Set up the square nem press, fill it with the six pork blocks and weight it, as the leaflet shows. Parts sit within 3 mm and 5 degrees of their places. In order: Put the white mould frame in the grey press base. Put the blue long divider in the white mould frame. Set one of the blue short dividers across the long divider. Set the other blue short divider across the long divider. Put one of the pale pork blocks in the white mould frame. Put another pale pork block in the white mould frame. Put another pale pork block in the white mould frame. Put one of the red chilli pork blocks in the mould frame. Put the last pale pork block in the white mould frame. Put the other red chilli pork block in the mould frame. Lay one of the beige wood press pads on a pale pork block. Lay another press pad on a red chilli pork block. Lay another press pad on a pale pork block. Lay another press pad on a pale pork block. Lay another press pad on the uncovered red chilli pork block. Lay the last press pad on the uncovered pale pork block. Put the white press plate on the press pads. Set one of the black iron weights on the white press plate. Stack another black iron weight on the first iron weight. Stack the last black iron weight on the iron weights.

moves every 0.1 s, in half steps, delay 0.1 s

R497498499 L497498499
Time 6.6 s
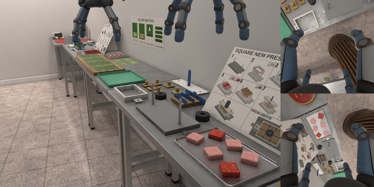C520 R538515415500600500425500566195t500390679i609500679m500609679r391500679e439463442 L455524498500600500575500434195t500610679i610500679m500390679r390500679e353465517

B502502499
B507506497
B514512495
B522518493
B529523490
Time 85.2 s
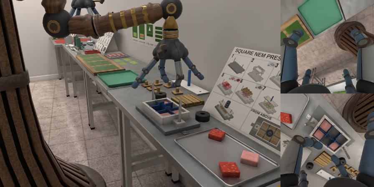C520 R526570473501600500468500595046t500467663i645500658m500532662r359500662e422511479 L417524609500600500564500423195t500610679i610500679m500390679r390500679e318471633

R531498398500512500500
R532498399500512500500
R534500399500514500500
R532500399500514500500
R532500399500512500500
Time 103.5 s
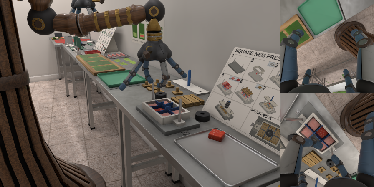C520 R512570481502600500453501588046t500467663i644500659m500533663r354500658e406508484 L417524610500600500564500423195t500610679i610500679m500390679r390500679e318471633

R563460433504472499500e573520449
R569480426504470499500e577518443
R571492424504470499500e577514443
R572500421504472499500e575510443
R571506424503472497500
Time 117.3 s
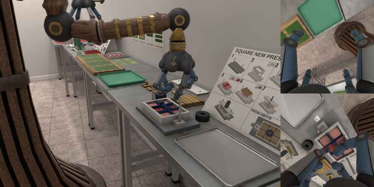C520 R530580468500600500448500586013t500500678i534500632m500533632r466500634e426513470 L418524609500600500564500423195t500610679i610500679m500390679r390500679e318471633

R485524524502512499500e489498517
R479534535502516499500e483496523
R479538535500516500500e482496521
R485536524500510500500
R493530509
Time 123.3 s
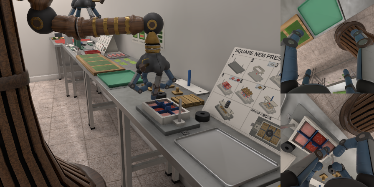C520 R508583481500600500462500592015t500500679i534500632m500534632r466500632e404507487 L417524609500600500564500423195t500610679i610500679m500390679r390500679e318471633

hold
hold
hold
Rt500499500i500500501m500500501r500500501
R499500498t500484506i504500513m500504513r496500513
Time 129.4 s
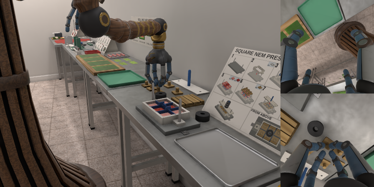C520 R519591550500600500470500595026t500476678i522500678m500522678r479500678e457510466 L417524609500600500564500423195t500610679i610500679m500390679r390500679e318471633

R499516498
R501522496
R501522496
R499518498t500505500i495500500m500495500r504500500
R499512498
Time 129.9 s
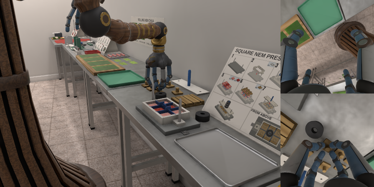C520 R519596549500600499470501595028t500476679i524500679m500524679r476500679e458509467 L417524609500600500564500423195t500610679i610500679m500390679r390500679e318471633

Rt500505500i494500500m500494500r505500500
R499500498t500505500i494500500m500494500r505500500
Rt500505500i494500500m500494500r505500500
Rt500505500i494500499m500494499r505500500
Rt500502499i496500498m500496498r502500499
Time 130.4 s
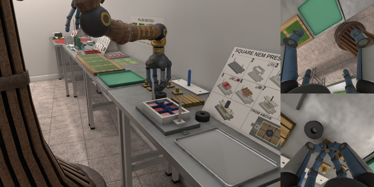C520 R519597550500600500470500595015t500483680i517500680m500517680r482500679e458509467 L417524609500600500564500423195t500610679i610500679m500390679r390500679e318471633

Rt500505496i491500494m500491494r507500495
Rt500509494i486500492m500486492r512500493
R501488496t500510494i485500491m500485491r514500492
R500466494i486500492r513500493
R499448479
R500436451
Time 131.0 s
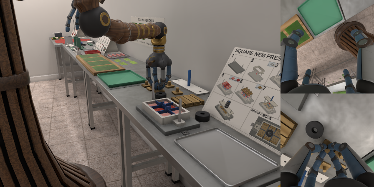C520 R519594549500600500470500595012t500484679i516500679m500516679r483500678e457510467 L418524609500600500564500423195t500610679i610500679m500390679r390500679e318471633

R500432430
R503430418
R504428416
R503428414498502501500
R503432412
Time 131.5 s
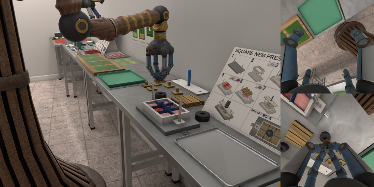C520 R520575532501600501470499595012t500484679i516500679m500516679r483500678e439513465 L417524609500600500564500423195t500610679i610500679m500390679r390500679e318471633

R503438408
R503448401
R503462395496502501500
R505488394e469498513
R505522401498502501500
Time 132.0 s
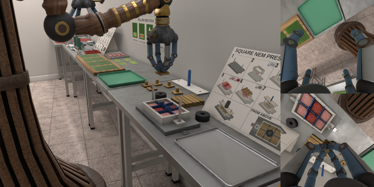C520 R520560507501600501471499596012t500484679i516500679m500516679r483500678e426513468 L417524609500600500564500423195t500610679i610500679m500390679r390500679e318471633

R503556420
R501584449
R501590472
R500574489
R499548496
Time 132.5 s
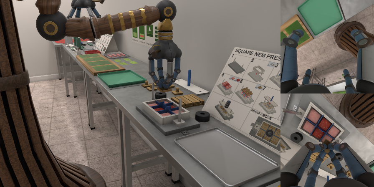C520 R521576489500600501472499596012t500484679i516500679m500516679r483500678e419512471 L417524609500600500564500423195t500610679i610500679m500390679r390500679e318471633

hold
R499504496
R499500498m501486493
hold
hold
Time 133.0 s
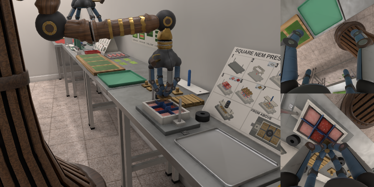C520 R521582489500600500472500596012t500484679i516500679m500516679r483500678e418512471 L417524609500600500564500423195t500610679i610500679m500390679r390500679e318471633

R499512498
R499522498
R499528498
R499524496e500500506
R499514496
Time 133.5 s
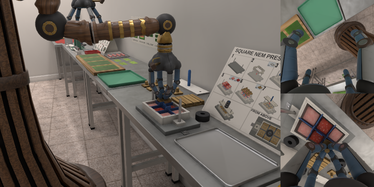C520 R521586489500600500472500596012t500484679i516500679m500516679r483500678e418512471 L417524609500600500564500423195t500610679i610500679m500390679r390500679e318471633

R499504498
R498500501499500498500
hold
hold
R501502497t500507496i490499495m501489494r510500495
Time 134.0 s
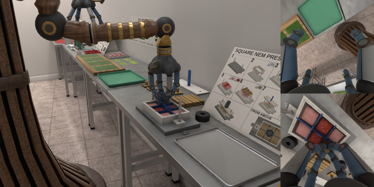C520 R521588489501600499472501596012t500484679i516500679m500516679r483500678e418512472 L417524609500600500564500423195t500610679i610500679m500390679r390500679e318471633

R501504497t500502499i497500498m500496498r503500498
Rt500499500i501500500m500501500r499500500
Rt500499500i501500500
Rt500498500i502500500m500502500r498500500
Rt500498500i502500500m500502500r498500500
Rt500494500i507500500m500507500r494500500
Rt500495500
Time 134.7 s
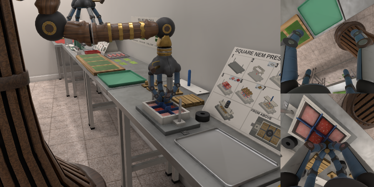C520 R521588489501600499472501596018t500481679i518500679m500518679r481500679e418512472 L417524609500600500564500423195t500610679i610500679m500390679r390500679e318471633

Ri505500500m500505500
Rt500499500i502500500
R499496498
R499478498
R500458500500502500500
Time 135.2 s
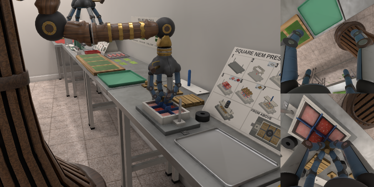C520 R521588489501600499472501596028t500476679i524500679m500524679r476500679e418512472 L417524609500600500564500423195t500610679i610500679m500390679r390500679e318471633

R503442509501506502500m500500499
R511436524501512502500
R518450545500522500500
R525472563501530502500
R529492570501534502500
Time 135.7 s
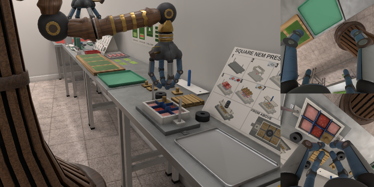C520 R523574495501600499482501598028t500476679i524500679m500524678r476500679e422513470 L417524609500600500564500423195t500610679i610500679m500390679r390500679e318471633

R530504572501534502500
R532514578502534499500
R533520582504534499500
R533526586504532501500
R535530585504530501500e609480484
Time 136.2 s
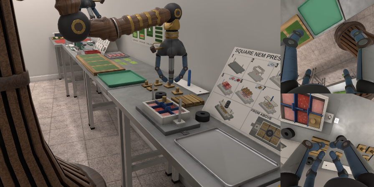C520 R532576516500600498514501599028t500476679i524500679m500524678r476500679e443512463 L418524609500600500564500423195t500610679i610500679m500390679r390500679e318471633

R535534585504530499500
R534536583504532499500
R531534580504530501500
R527530569504526501500
R518530545504518499500
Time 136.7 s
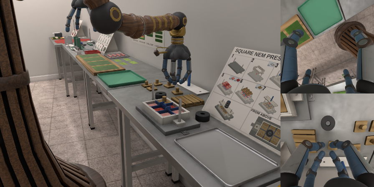C520 R541586539499600498542502591028t500476679i524500679m500524678r476500679e470505465 L418524609500600500564500423195t500610679i610500679m500390679r390500679e318471633

R507530519504508499500
R501518504
R499506498
hold
hold
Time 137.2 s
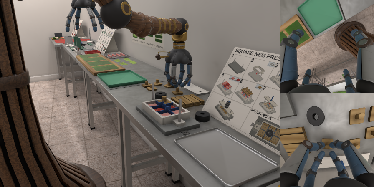C520 R544592546499600499550501587028t500476679i524500679m500524678r476500679e476503469 L417524609500600500564500423195t500610679i610500679m500390679r390500679e318471633

R499510498
R499522498500502500500
R499524498
R499520498t500503500i497500500m500498500r502500500
R499512498t500505500i494500500m500496500r505500500
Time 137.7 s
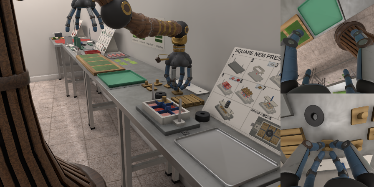C520 R544595546499600500550501586028t500476679i524500679m500524678r476500679e476502470 L418524609500600500564500423195t500610679i610500679m500390679r390500679e318471633

R499506498t500505500
Rt500506500i494500500m500496500r505500500
Rt500506500i494500499m500495500r505500500
Rt500506499i494500499r505500500
Rt500502499i498500499m500495500r506500500
